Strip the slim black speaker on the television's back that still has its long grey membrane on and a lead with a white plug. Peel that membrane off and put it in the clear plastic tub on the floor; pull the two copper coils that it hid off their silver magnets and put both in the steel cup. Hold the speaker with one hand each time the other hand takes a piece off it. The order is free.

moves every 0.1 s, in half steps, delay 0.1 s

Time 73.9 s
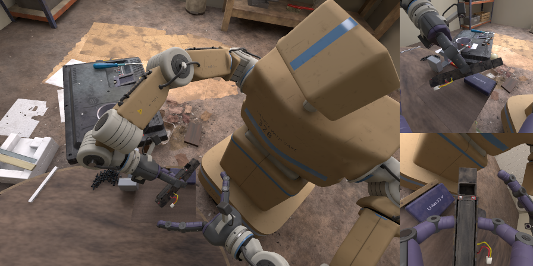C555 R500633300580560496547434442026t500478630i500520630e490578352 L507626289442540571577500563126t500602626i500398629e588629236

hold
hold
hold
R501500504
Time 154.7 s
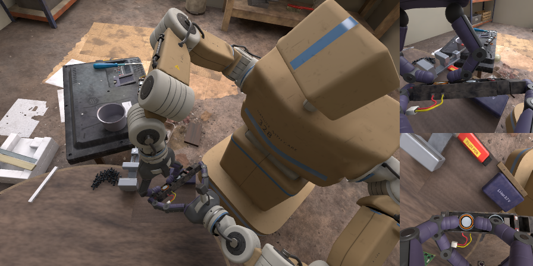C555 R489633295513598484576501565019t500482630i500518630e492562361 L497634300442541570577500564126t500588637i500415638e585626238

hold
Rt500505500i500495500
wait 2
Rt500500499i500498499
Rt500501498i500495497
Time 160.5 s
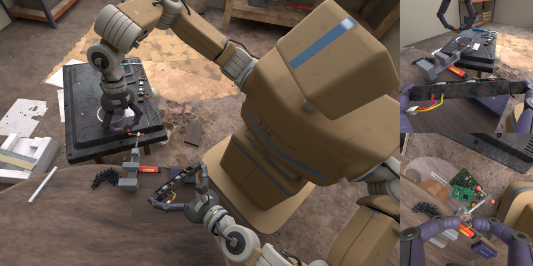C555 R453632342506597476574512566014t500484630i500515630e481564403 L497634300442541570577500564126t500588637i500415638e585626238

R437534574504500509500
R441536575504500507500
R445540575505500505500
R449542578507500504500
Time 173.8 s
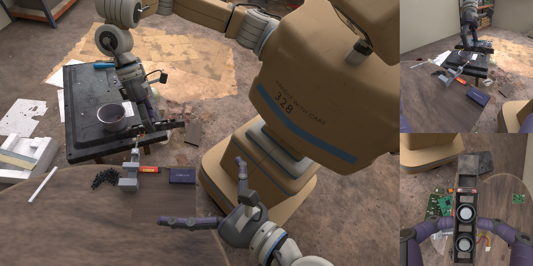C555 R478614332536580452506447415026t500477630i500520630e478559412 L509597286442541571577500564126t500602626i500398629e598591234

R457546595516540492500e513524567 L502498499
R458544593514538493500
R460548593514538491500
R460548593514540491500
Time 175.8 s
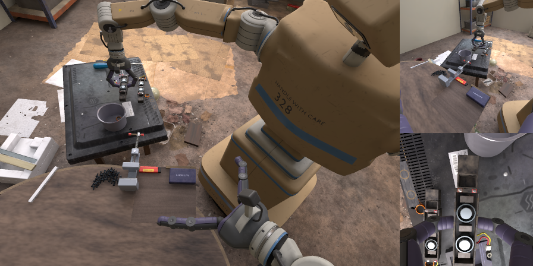C555 R431665422503598481401500487026t500478630i500520631e481577425 L509597285442541570577500564126t500602626i500398629e598592234

R501534496501500502500
hold
R504498499
hold
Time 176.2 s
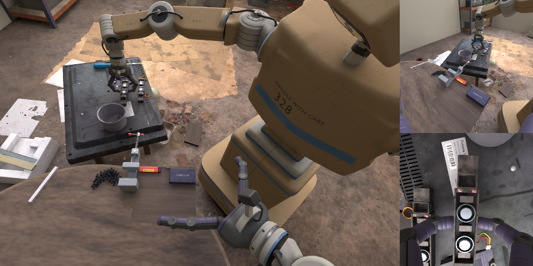C555 R430672422502598482401500487026t500478630i500520631e480583420 L509597285442541570577500564126t500602626i500398629e598592234

R504496499
hold
hold
hold
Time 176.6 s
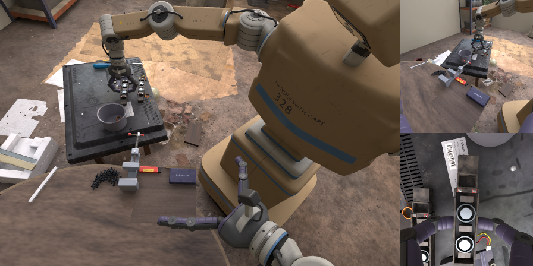C555 R430672422502598482401500487026t500478630i500520631e480583421 L509597285442541571577500564126t500602626i500398629e598592234

hold
hold
R504508499
R502522499
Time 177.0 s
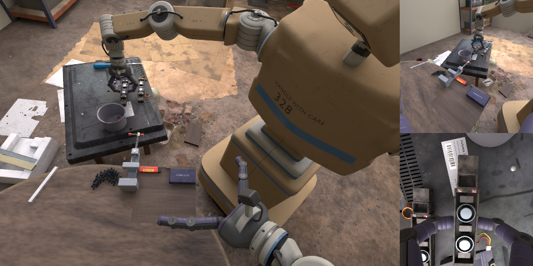C555 R430672422502598482401500487026t500478630i500520631e480583421 L509597285442541571577500564126t500602626i500398629e598592234

R502522499
R504514499
R504508499
R504506499
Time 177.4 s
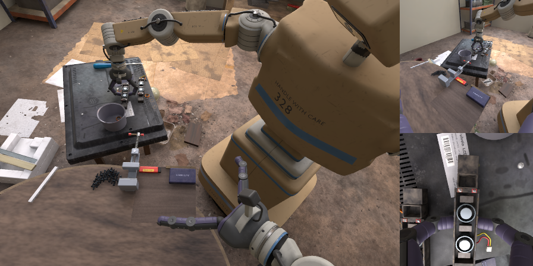C555 R430677421502598482401500487026t500478630i500520631e480587418 L509597286442541571577500564126t500602626i500398629e598592234

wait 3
Rt500510495i500484493 L502498500
R504496499t500500501i500499500
Rt500498500i500502500
Rt500496500i500504500
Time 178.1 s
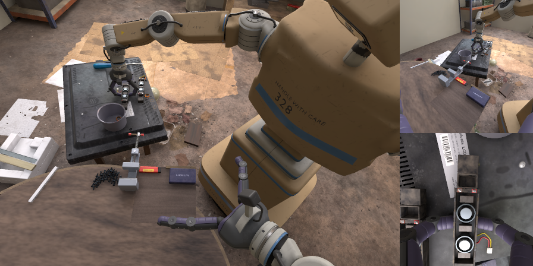C555 R430678421502598482401500487026t500477630i500520631e480588417 L509597285442541571577500564126t500602626i500398629e598592234

Rt500495500i500506500
R504492499t500495501i500506500
R506474501t500499500i500504500
R508454502i500501500
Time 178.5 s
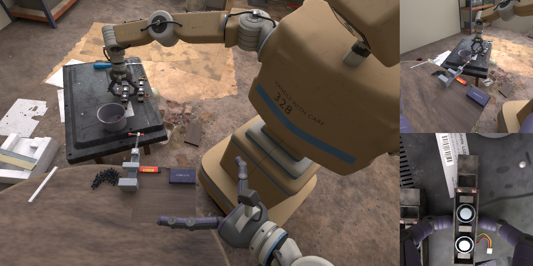C555 R430678421502598482401500487037t500472630i500526631e480588417 L509597285442541571577500564126t500602626i500398629e598592234

R513440499e501456531
R520432494t500501500e507450549
R538426486499500498500e521450575
R552426481e534458582
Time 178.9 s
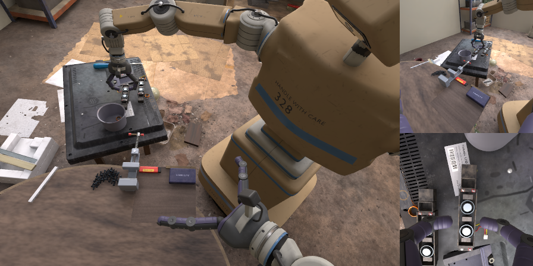C555 R431667421502598482401499487038t500472630i500527631e481579426 L509597285442541571577500564126t500602626i500398629e598592234

R547436482500500500500
R538450486
R522472493
R509490496
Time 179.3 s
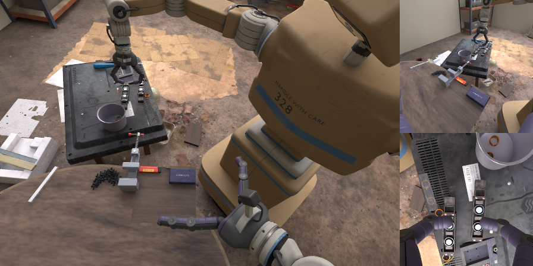C555 R440654418501598482401499487037t500473630i500527631e489572442 L509597285442541571577500564126t500602626i500398629e598592234

hold
hold
hold
hold
R502496499
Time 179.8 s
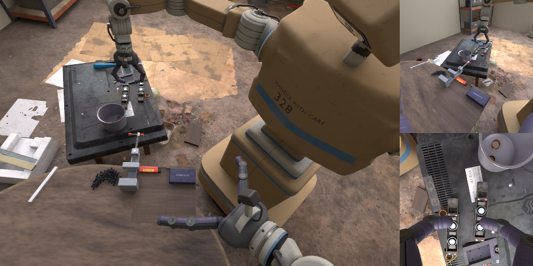C555 R441653417502598482401500487037t500473630i500527631e490572442 L509597286442541571577500564126t500602626i500398629e598592234

R503496497
hold
hold
hold
hold
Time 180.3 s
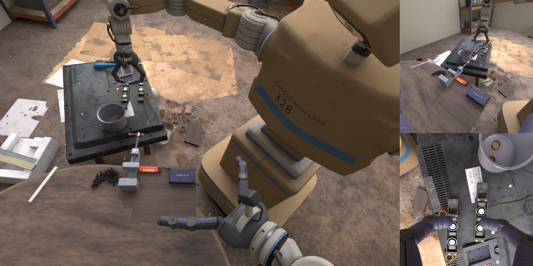C555 R441653417502598482401500487037t500473630i500527631e489572442 L509597285442541571577500564126t500602626i500398629e598592234

hold
hold
hold
hold
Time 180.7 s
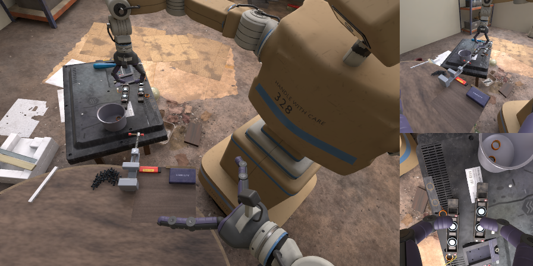C555 R441653417502598482401500487037t500473630i500527631e489572442 L509597285442541571577500564126t500602626i500398629e598592234

hold
hold
hold
hold
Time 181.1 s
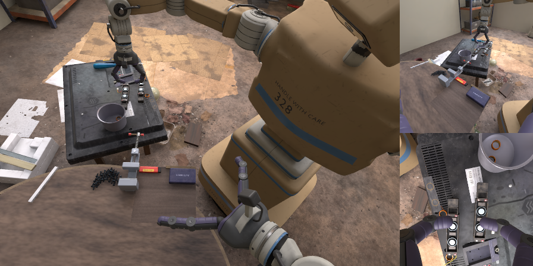C555 R441653417502598482401500487037t500473630i500527631e489572442 L509597285442541571577500564126t500602626i500398629e598592234

done
